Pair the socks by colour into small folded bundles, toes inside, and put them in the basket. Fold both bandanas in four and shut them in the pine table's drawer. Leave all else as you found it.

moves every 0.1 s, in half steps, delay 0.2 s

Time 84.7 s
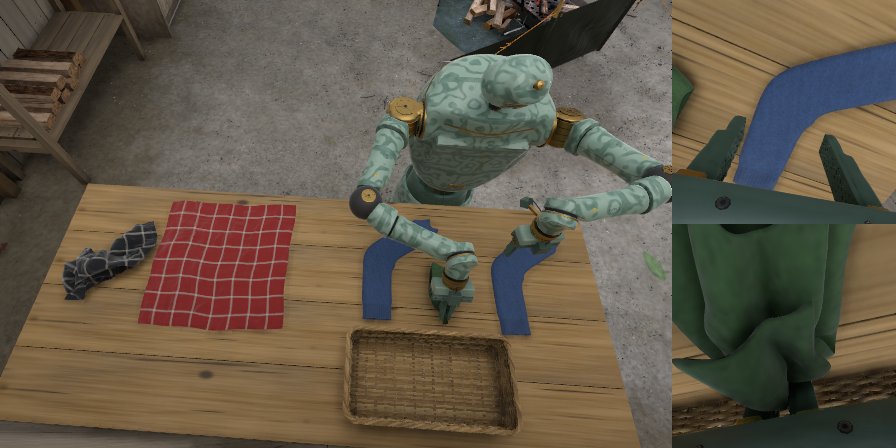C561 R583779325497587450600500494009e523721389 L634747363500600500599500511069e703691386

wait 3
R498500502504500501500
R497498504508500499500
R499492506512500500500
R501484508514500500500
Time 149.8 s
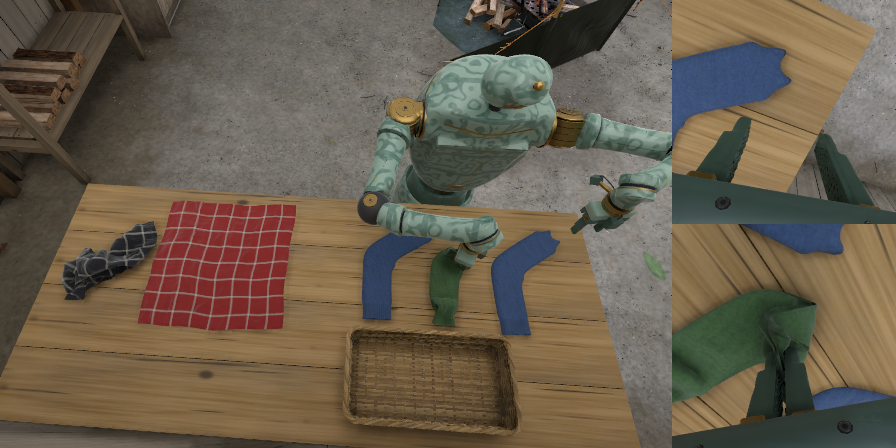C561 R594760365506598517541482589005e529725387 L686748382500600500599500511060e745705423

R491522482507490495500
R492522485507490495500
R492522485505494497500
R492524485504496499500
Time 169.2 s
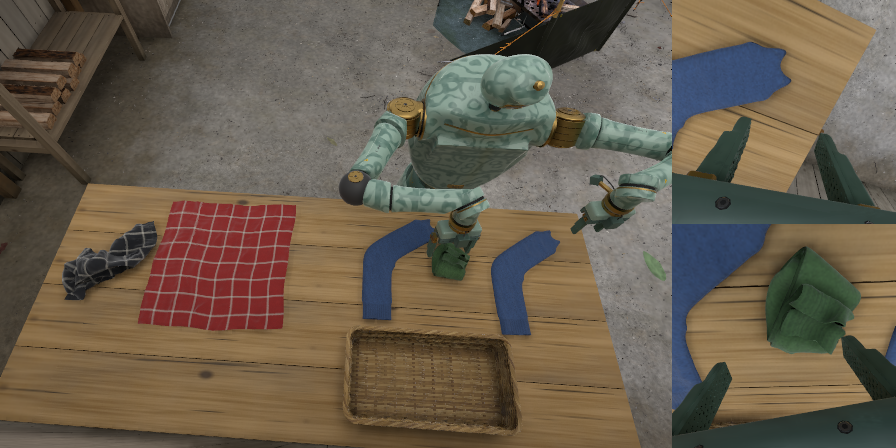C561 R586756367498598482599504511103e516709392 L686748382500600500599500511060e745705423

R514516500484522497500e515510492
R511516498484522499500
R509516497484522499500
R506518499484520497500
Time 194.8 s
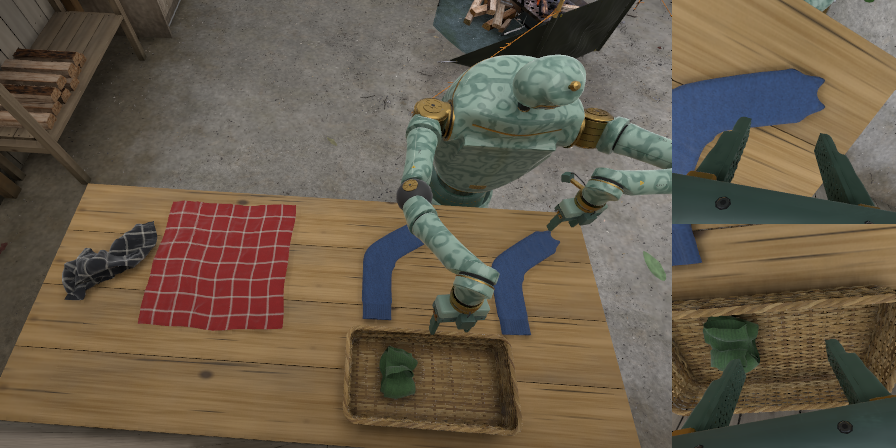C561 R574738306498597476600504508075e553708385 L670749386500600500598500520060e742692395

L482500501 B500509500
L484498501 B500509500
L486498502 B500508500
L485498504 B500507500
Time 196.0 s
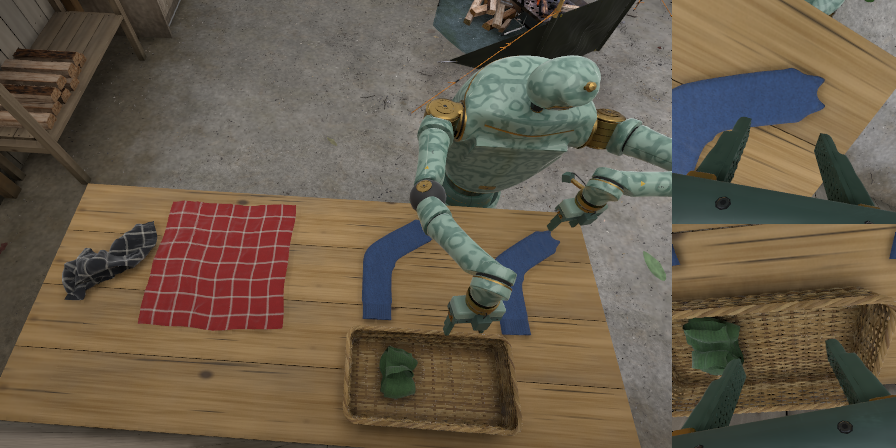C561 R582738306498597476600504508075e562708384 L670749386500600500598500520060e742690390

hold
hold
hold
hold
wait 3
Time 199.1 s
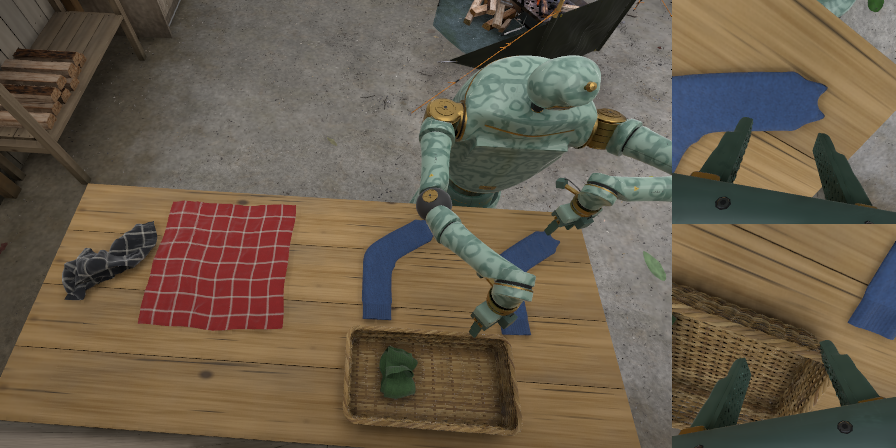C561 R600749311503599484584507554065e568715382 L671756386500600500595500530057e743693389

R546526514505466505500 L502516502500494500500
R546526516505466505500 L504516503498492500500
R544524516506466503500 L504516503500492500500
R542524515506466503496 L502516502500492500500
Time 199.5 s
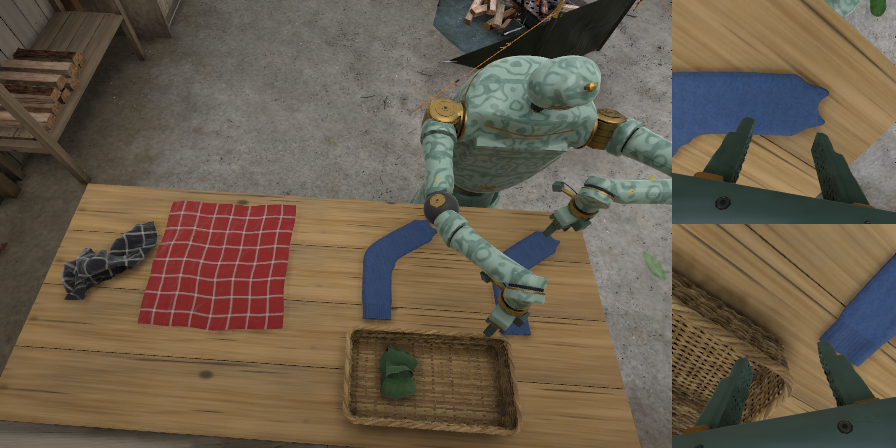C561 R610754314504599488567506574061e574718382 L671759386500600500594500535054e743695388

R542524515504466503500 L502516502500492500500
R542528515506466503500 L502514502498494502500
R540538513508468503500 L502516500500494502500
R538546513510470502496 L500516498500494500500
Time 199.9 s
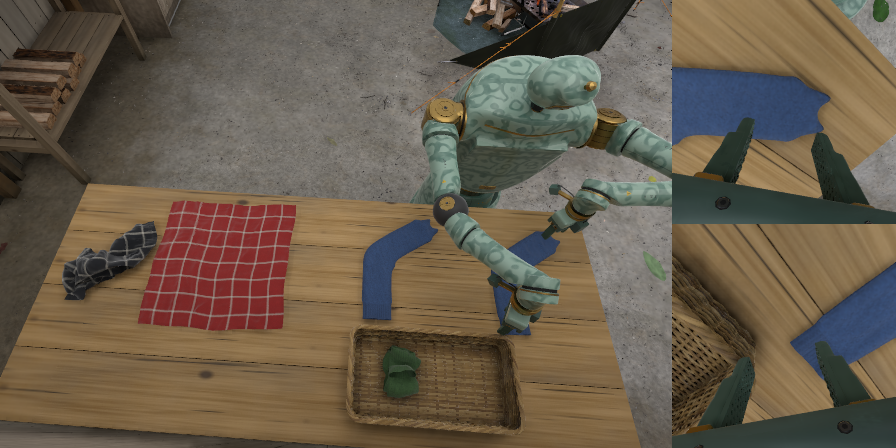C561 R620758318503600492544506590058e582720381 L672763387500600500591500541054e743697388

R534552512512472502500 L500514498500494498500
R529550511512476502500 L500512498500494500497
R528524513508478501500 L502508500
R528514515506478501500 L501508504500496500500
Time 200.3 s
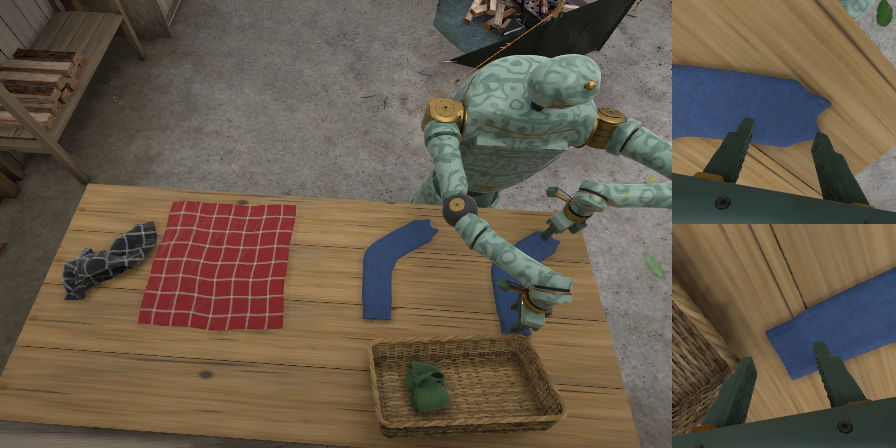C561 R627764319501600495526505597054e588722382 L672766387500600500590500544054e743698388

R525512510504480501500 L500508502500496500500
R519510507504484503500 L500508500500496500500
R511504504502490502500 L502504502
R504500503
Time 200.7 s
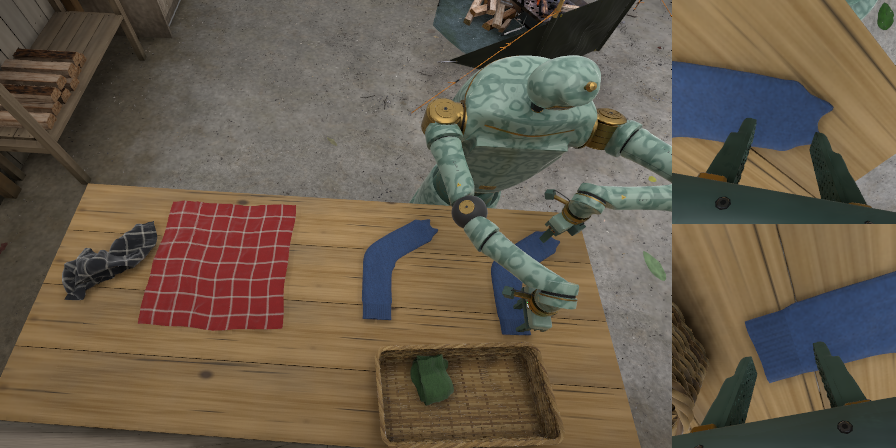C561 R634769322501600500508500600054e595723383 L672769387500600500588500547051e743699387

hold
hold
hold
hold
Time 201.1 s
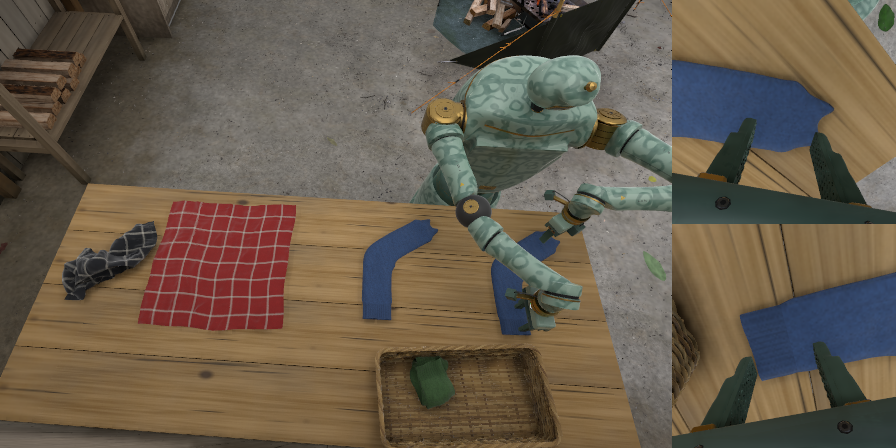C561 R635769322500600500505500600054e596723383 L673769387500600500588500548051e744699387

R500498498
hold
hold
hold
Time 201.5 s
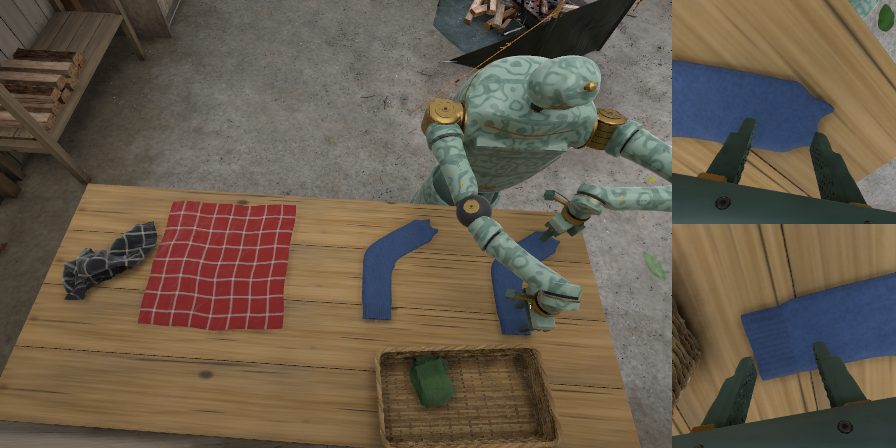C561 R635769322500600500506500600054e597722383 L672769387500600500588500548051e744699387

R500510500 L500512502
R500522502 L500524500
R500528502 L500530500
R500524502 L500526500
R500522502 L500522502
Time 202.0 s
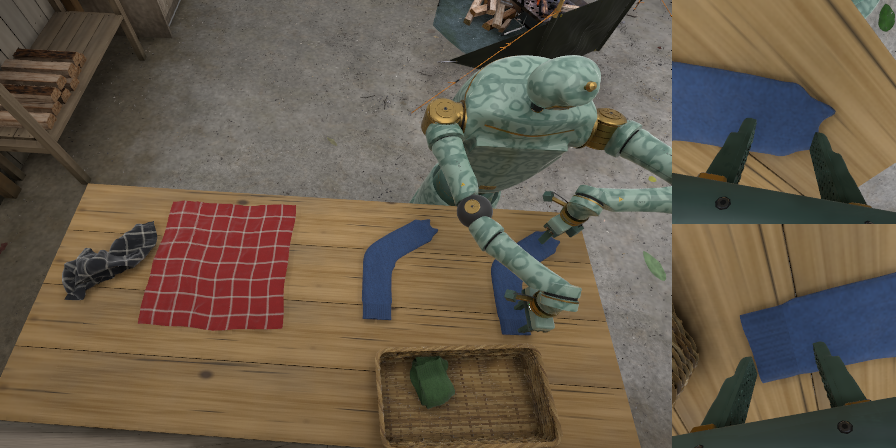C561 R635772322500600500505500600054e597724383 L673772387500600500588500548051e743702387

R500520502 L500520502
R500518502 L500518502
R500516500 L500516500
R500514500 L500514500
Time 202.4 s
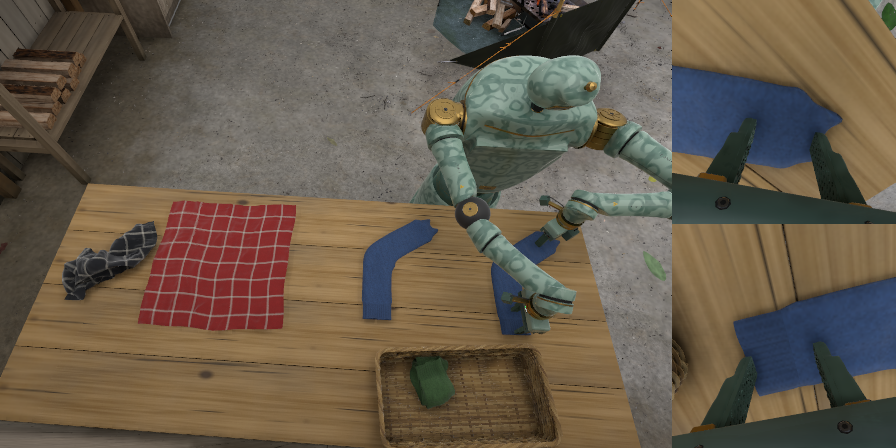C561 R635776322500600500506500600054e597726383 L673777387500600500588500548051e743705386

R502512502 L500512502
R500506502500500500497 L500506502
hold
hold
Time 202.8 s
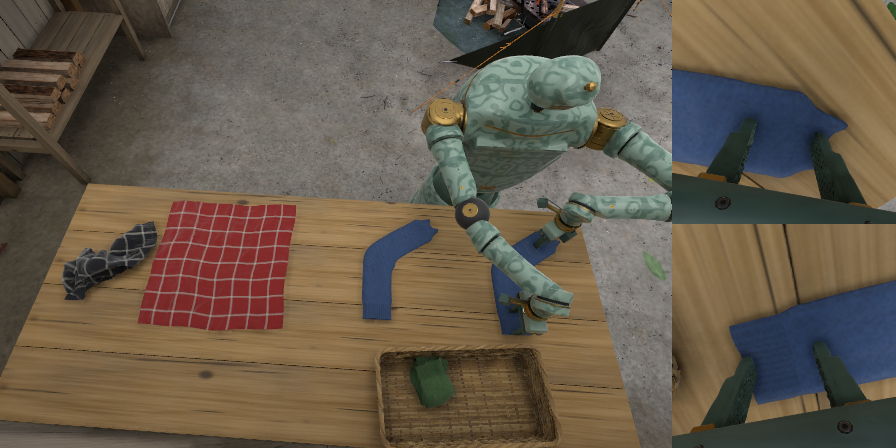C561 R635779322500600500506500600054e597728383 L672780387500600500588500548051e743707385

hold
hold
R499504504500500500496 L496504499500500500495
R501504508500500500490 L494504497500500500490
R500504512 L493504495
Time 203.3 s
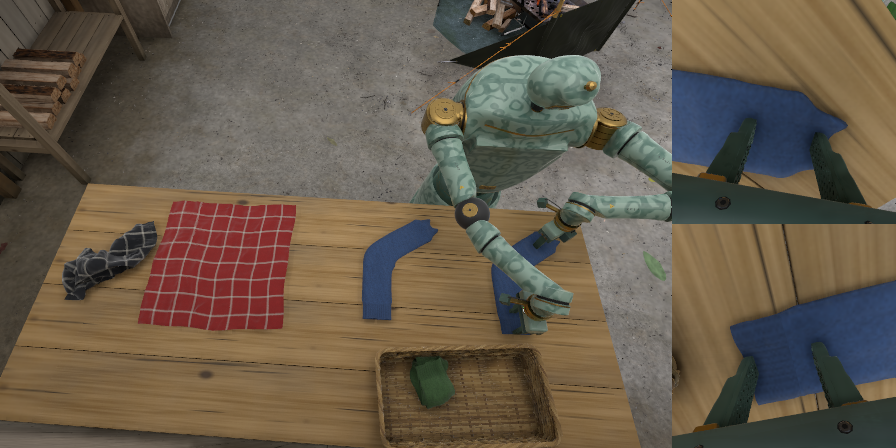C561 R635779322500600500506500600047e597728383 L672780387500600500588500548051e743707385

R500504512502500498495 L493504495500500500494
R500504510 L490504496
R500504510500500500494 L492504497500500500495e493510495
R500504510 L492504497
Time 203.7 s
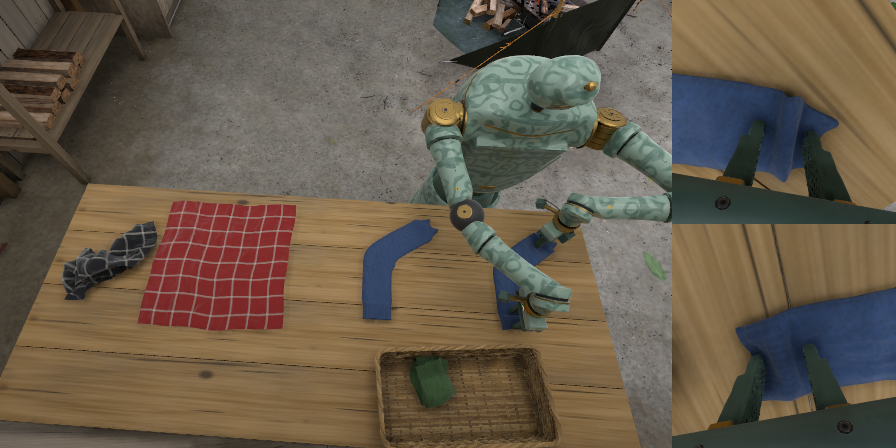C561 R635779324500600500506500600036e594729383 L671780387500600500588500548035e741707385

R499504508502500500495 L494504497500500500494
R499504508502500500500 L494504497
R501504508500500500494 L494504497500500500495
R501504508 L494504497
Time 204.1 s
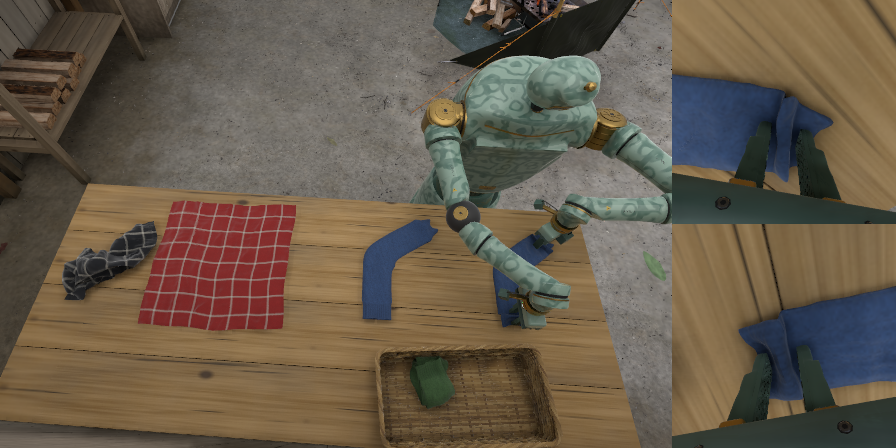C561 R635779325500600500506500600025e592731383 L670780386500600500588500548024e740707384

R499504506502500500495 L494504497500500500495
R499504506
R499504506500500500495 L496504499500500500495
L496504499
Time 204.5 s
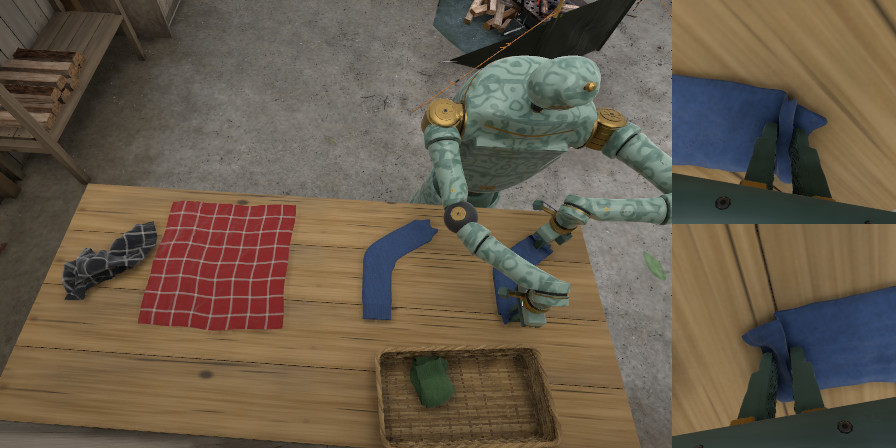C561 R635779327500600500505500600014e590732383 L669780385500600499588500548014e739707383

R499504504 L496504499502500500497
R499504504502500500500
L498504500500500500505
hold
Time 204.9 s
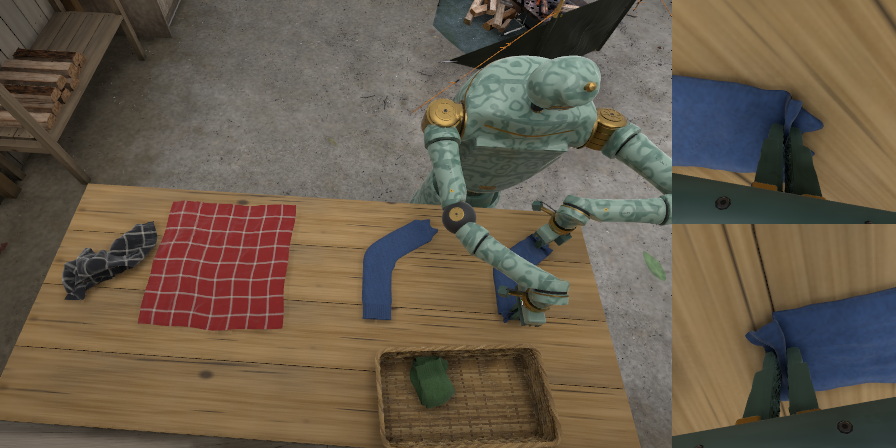C561 R635779327500600499506501600009e589732383 L668780385500600500588500548004e738707383

R500504502502500500497 L500504500500500500497
hold
hold
R500504502500500500500 L498504500
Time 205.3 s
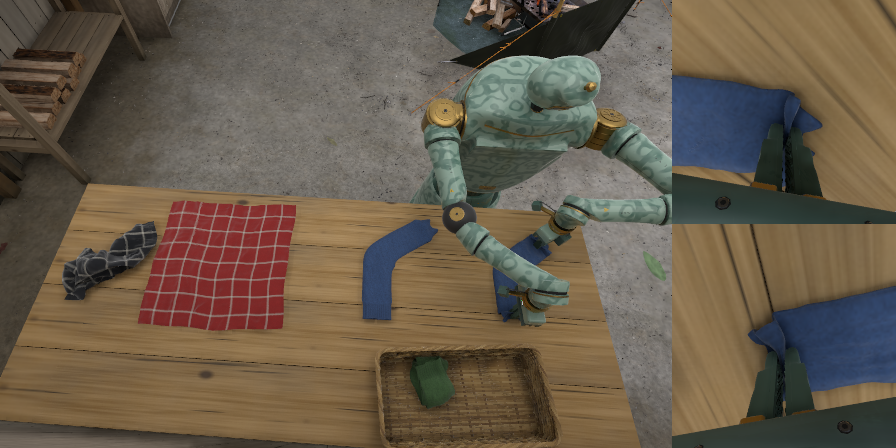C561 R635779327500600500506500600005e590732383 L668780385500600500588500548004e738707383

hold
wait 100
R499500504 L498500502
R499496504 L498496502
R498488502 L500486502
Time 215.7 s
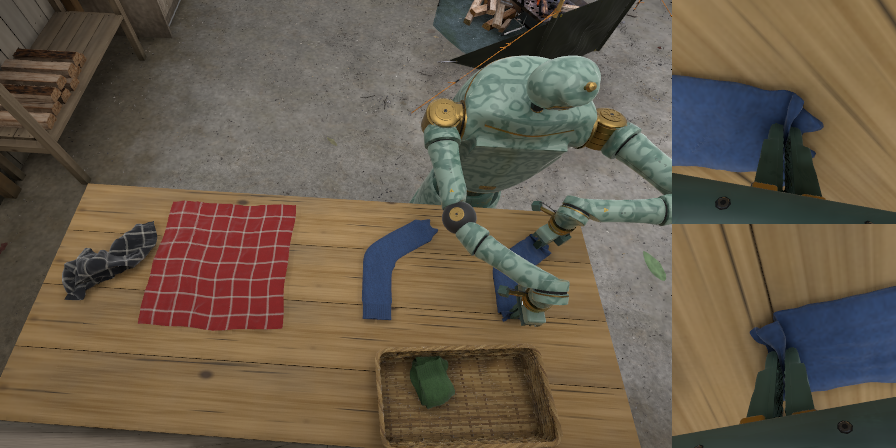C561 R635779327500600500506500600005e589732383 L667780385500600500588500548004e738707383

R498478500 L500476502
R500468502 L500468502
R500464502 L500464502
R498460500 L502458500
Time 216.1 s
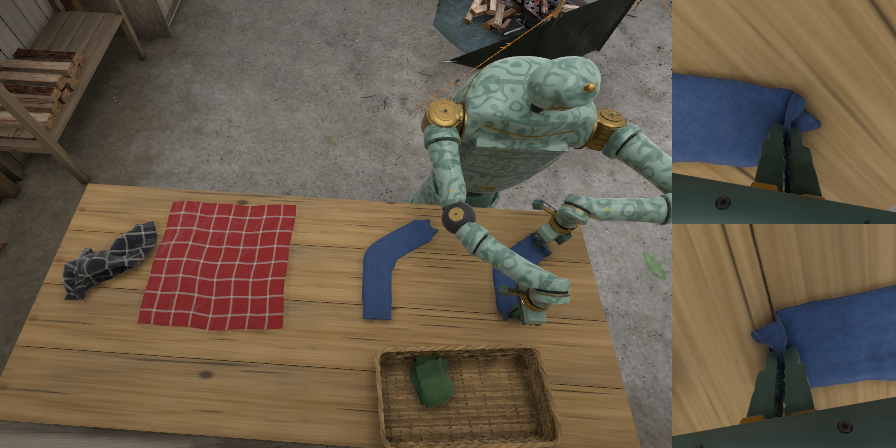C561 R635776328500600500506500600005e589730383 L667776385500600500588500548004e738704383

R498460500 L502458502
R500472502 L500474502
hold
hold
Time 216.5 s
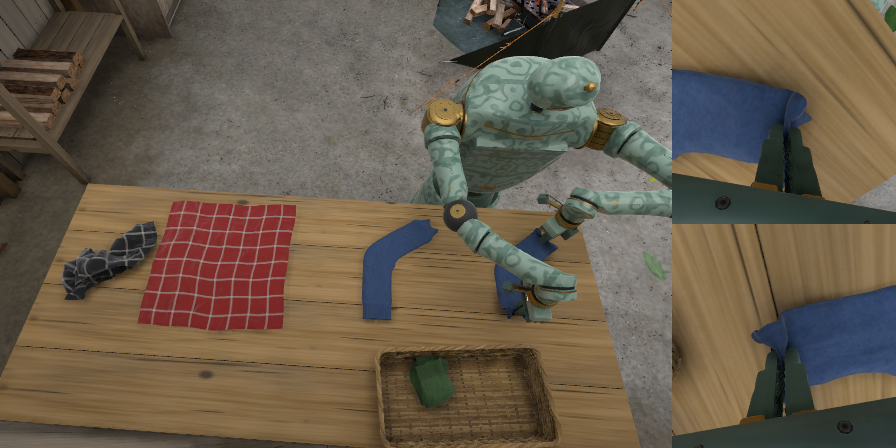C561 R635768327500600500506500600005e589726382 L667768385500600500588500548004e739699385

hold
L500498502
hold
hold
hold
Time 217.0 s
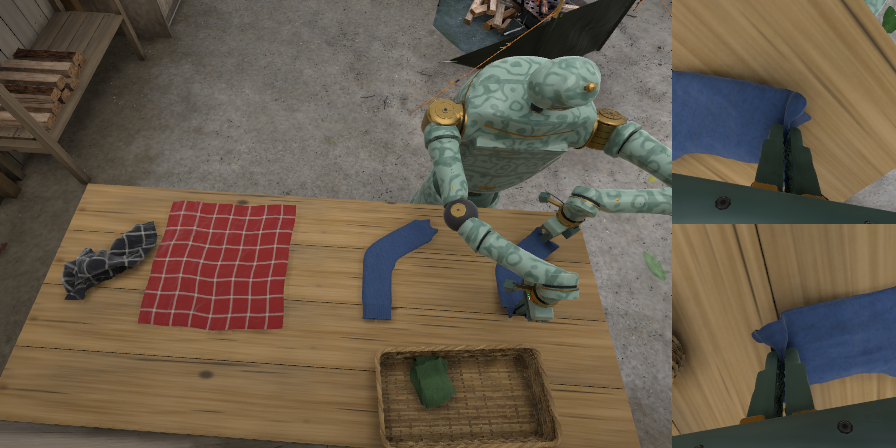C561 R635768328500600500506500600005e589726382 L667768385500600500588500548004e738699385

R487488504 L489488504
R474476508 L478478510
R460466509 L467466515
R455462513 L463462516
R451456514 L459458517
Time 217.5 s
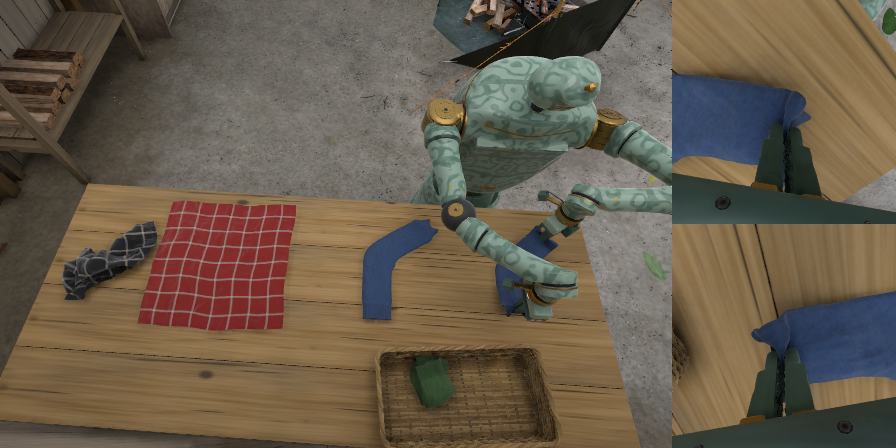C561 R632765328500600500506500600005e586726382 L665766385500600500588500548004e736697384

R449454516 L456456519
R449456516 L456456519e456468497
R453460514 L459458517
R460464511 L465464514
